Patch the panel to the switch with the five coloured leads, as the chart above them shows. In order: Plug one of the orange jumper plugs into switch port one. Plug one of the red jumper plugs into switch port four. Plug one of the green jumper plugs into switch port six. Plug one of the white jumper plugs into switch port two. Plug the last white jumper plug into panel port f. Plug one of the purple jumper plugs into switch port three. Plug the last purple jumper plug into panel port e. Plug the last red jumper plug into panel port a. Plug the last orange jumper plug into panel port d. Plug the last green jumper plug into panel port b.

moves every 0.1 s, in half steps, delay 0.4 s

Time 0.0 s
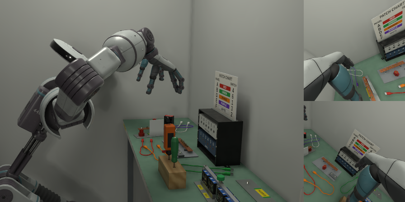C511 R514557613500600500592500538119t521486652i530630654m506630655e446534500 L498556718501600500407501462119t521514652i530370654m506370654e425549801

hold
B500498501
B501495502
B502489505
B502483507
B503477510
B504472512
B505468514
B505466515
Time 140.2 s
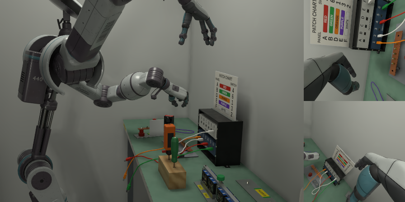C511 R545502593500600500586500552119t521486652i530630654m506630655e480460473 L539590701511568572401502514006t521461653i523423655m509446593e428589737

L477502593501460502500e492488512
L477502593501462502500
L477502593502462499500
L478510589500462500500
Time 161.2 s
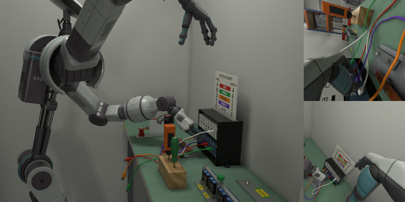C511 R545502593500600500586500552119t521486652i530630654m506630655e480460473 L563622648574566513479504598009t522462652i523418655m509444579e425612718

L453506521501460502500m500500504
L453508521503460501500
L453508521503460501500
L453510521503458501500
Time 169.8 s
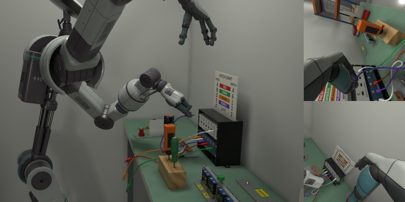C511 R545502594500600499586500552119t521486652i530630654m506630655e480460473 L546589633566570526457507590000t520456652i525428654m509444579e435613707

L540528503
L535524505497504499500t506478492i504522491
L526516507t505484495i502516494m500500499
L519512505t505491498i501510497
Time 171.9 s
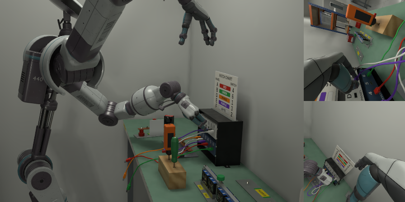C511 R545502593500600500586500552119t521486652i530630654m506630655e480460473 L565604629568573512476506597000t522457653i525428655m509444578e441608708

L510500503
L512500502t502487496i501513495m500500501
L512502504t502484495i502516494
L512504504t502481494i503519493
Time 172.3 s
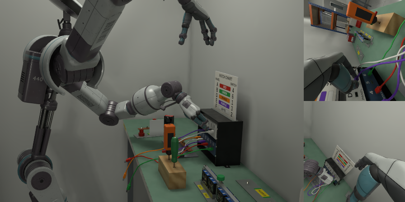C511 R545502593500600500586500552119t521486652i530630654m506630655e480460473 L566603630568573512476506597000t522457653i525428655m509444578e442608707

L512504504t502478492i503521492
L501504502t502475490i503523490
L498502501i504523490
Lt503476491
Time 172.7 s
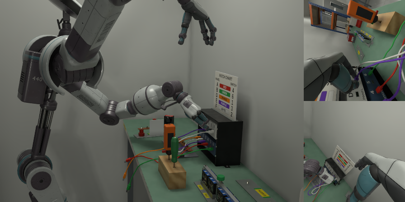C511 R545502593500600500586500552119t521486652i530630654m506630655e480460473 L567603629568573512477506597000t522457653i524429654m509444578e443607707

hold
hold
hold
Lt503478492i501522491
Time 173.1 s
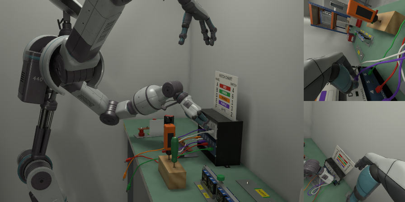C511 R545502593500600500586500552119t521486652i530630654m506630655e480460473 L568603630568573512476506597000t521456652i524429654m509444579e443607707

L500502500t501491497i500509497
Lt500501500i501500500
Li501499500
hold
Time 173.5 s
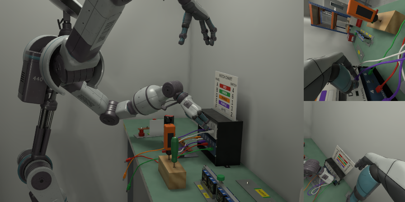C511 R545502593500600500586500552119t521486652i530630654m506630655e480460473 L568603630568573512476506597000t522456653i527429654m509444579e443607707

Lt500500499i500499500
L500500500
L497504499503502497500
L493506499506504493500
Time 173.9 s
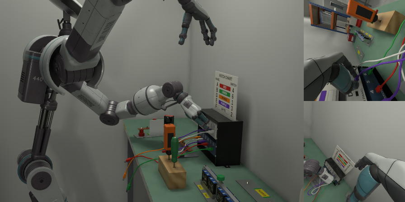C511 R545502593500600500586500552119t521486652i530630654m506630655e480460473 L568603630568573512476506597002t522458653i527427655m509444579e443607707

L490510497506506489500t500499501
L490508497506506489500
L492508497503506492500
Lt501499500
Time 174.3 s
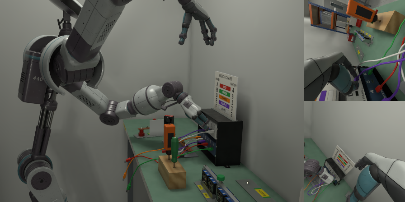C511 R545502593500600500586500552119t521486652i530630654m506630655e480460473 L568604630568572512477506597003t521459652i527427655m509444579e442607708

hold
hold
Lt500499500i497501500m500501514
Li497503500
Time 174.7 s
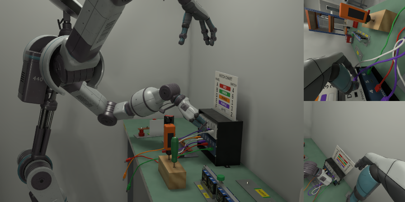C511 R545502593500600500586500552119t521486652i530630654m506630655e480460473 L566605629573567512481503598003t521459653i527426655m509444579e439609709

L500500500502500499500
Lt501495499i500503499
Lt502479493i503517493m500500498
Lt504465486i506531485m500501496
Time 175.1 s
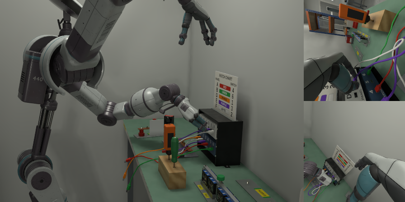C511 R545502593500600500586500552119t521486652i530630654m506630655e480460473 L566605629573567511482503598003t521460653i526427655m509446586e439609709

Lt506459481i508537480
Lm500500496
Lt506460481i508537480m500500496
Lm500500496
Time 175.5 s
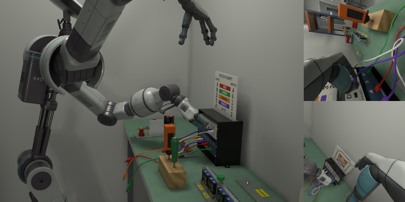C511 R545502593500600500586500552119t521486652i530630654m506630655e480460473 L566605629574567512482503598000t521458653i524429654m509445591e439609709

L503500501m500500496
L510500504
L520500507m500500496
L525500509
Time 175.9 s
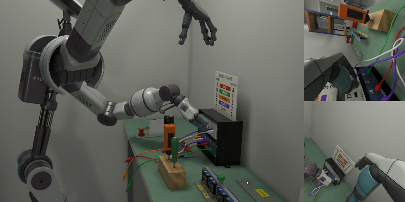C511 R545502593500600500586500552119t521486652i530630654m506630655e480460473 L566605629574566512481503598000t521456653i524429654m509446586e439609709

L529502512t505461482m500499497
L529504512
L526504511
hold
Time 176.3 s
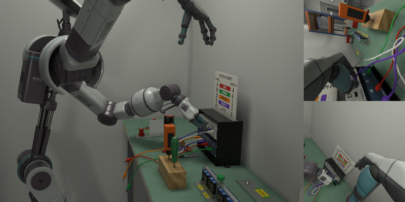C511 R544502593500600500586500552119t521486652i530630654m506630655e480460473 L567605630574567512482503598000t522456652i524429654m509446582e440608709

L519504510
L509504505
L501504502
L497504499
L497504499
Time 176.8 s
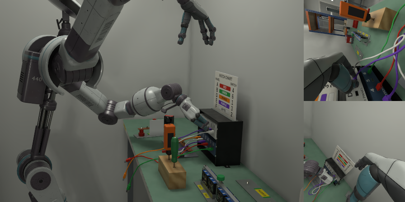C511 R544502593500600500586500552119t521486652i530630654m506630655e480460473 L568605630573567511482503598000t522456652i525429654m509445580e441607709

L497502499
hold
L502502499
hold
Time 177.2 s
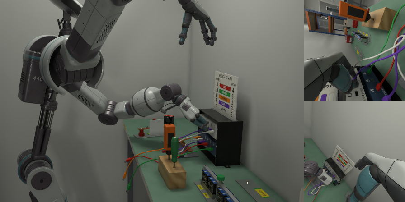C511 R545502593500600500585500552119t521486652i530630654m506630655e480460473 L568605630574567512482503598000t521456652i524429654m509445580e440608709

hold
L500500500
hold
hold
hold
